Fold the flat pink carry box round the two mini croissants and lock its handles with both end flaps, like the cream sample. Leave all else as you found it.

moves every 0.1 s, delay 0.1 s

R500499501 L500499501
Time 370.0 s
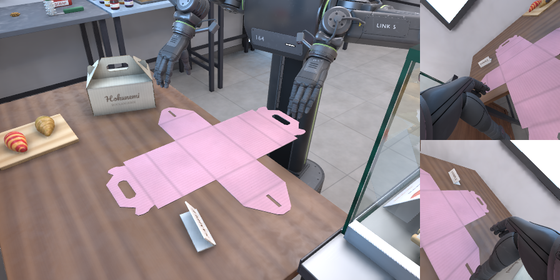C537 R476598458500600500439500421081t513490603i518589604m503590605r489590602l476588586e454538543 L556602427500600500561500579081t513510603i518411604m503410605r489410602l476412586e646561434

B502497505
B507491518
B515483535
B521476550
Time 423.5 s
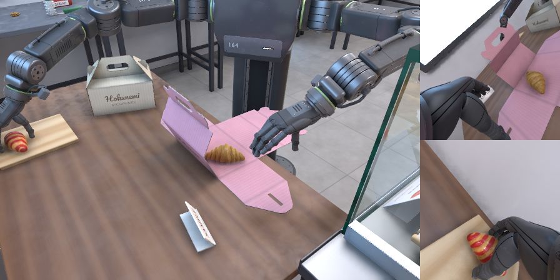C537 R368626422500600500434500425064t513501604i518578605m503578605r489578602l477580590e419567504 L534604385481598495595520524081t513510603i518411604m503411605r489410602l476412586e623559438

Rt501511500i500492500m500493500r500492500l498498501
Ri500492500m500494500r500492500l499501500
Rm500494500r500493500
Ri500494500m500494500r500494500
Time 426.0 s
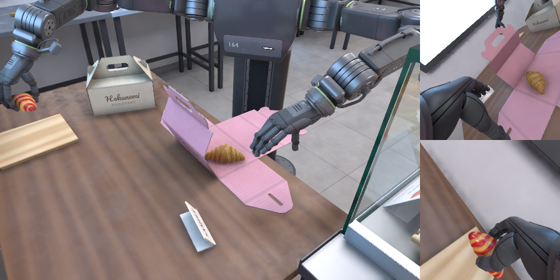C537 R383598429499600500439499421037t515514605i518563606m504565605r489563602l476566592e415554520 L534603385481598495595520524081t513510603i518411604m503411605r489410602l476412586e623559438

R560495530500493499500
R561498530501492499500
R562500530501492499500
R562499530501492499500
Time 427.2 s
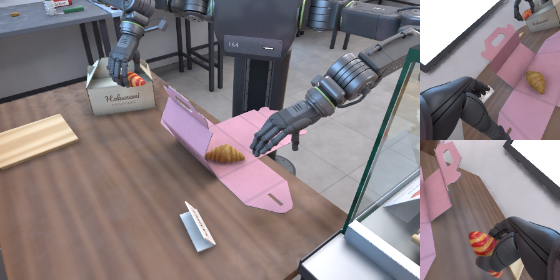C537 R447596454499600499461499408037t515514605i518563606m504565605r489563602l476566592e412555540 L534604385481598495595520524081t513510603i518411604m503411605r489410602l476412586e622559437

R568504494500493499500e514467448
R566508487500494499500e522462440
R562513482500494500500e529466435
R557519476e532479432
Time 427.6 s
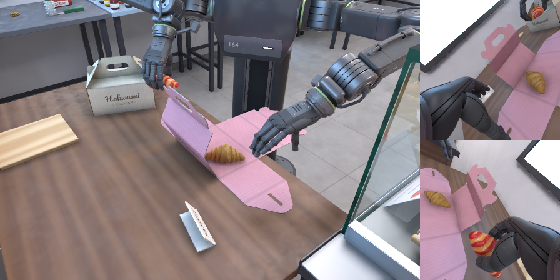C537 R470598451499600499469499405037t515514605i518563606m504565605r489563602l476566592e416545523 L534604385481598495595520524081t513510603i518411604m503411605r489410602l476412586e622559437

R553525471500496499500e535492432
R549530466e537502434
R545533464500498499500
R540535466
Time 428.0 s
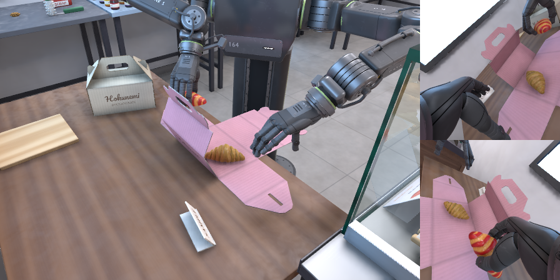C537 R488607440499600500473500404037t515514605i518563606m504565605r489563602l476566592e428539499 L534604385481598495595520524081t513510603i518411604m503411605r489410602l476412586e623559437

R535536470
R524536479499499499500
R513534489e515521479
R505531496
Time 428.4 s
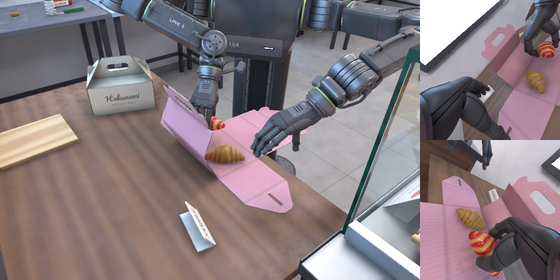C537 R499619430499600500474500404037t515514605i518563606m504565605r489563602l476566592e440546483 L534604385481598495595520524081t513510603i518411604m503411605r489410602l476412586e623559438

R501527500
R500518501
hold
hold
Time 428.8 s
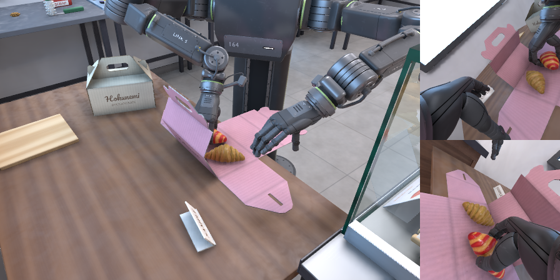C537 R499628429500600499474500403037t515514605i518563606m504565605r489563602l476566592e442552479 L534604385481598495595520524081t513510603i518411604m503411605r489410602l476412586e623559438

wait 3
R499500501
R498500501
hold
hold
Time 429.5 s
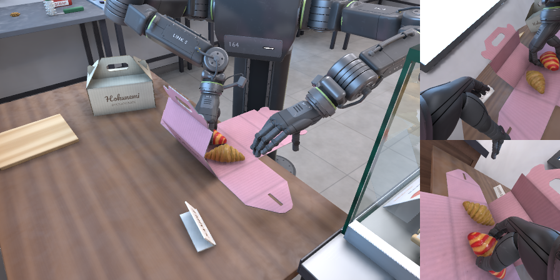C537 R499628429500600499474499403037t515514605i518563606m504565605r489563602l476566592e442552479 L534604385481598495595520524081t513510603i518411604m503411605r489410602l476412586e623559438

hold
R499495501t498498500i500503500m500502500r500504500l501503500
R499489501501500500500t497492499i500509499m500508500r500510500l501508500
R499478501t497484499i500514499m500513500r500514500l501510499
